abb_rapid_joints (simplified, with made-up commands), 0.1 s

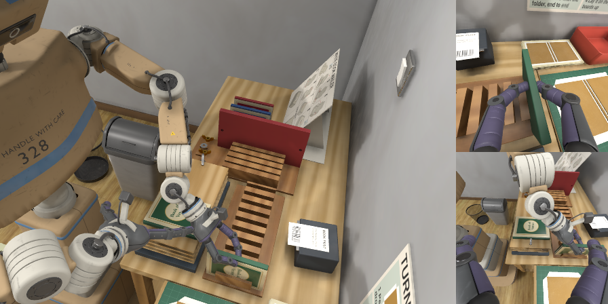R joints 88 46 -73 100 -57 30 156, 412 -98 282, -3 82 -58, 100 4 0, 126, tips 0 -97 131, 0 97 132. L joints 85 -7 -109 62 -35 -39 -127, 603 -37 119, 77 -21 -60, -15 -98 14, 7, tips 0 12 145, 0 -11 146. Torso joints 508. Base. Camera 680 -473 914, -19 69 -69, 94 32 6
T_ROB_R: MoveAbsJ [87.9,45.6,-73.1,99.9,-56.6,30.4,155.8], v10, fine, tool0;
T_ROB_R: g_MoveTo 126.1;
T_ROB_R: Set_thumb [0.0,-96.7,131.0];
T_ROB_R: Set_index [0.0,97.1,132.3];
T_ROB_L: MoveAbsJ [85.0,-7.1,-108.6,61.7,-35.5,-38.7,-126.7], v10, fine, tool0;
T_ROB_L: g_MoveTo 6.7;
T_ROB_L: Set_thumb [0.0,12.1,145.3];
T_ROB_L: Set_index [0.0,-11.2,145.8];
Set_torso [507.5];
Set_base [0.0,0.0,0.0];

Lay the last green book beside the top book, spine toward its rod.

T_ROB_R: MoveAbsJ [87.9,45.6,-73.0,100.1,-56.6,30.4,155.9], v10, fine, tool0;
T_ROB_R: Set_index [0.0,97.4,132.4];
T_ROB_L: MoveAbsJ [87.5,-5.6,-106.1,65.1,-38.9,-39.0,-124.9], v150, fine, tool0;
T_ROB_L: g_MoveTo 0.0;
T_ROB_L: Set_thumb [0.0,-16.0,128.4];
T_ROB_L: Set_index [0.0,28.0,118.7];
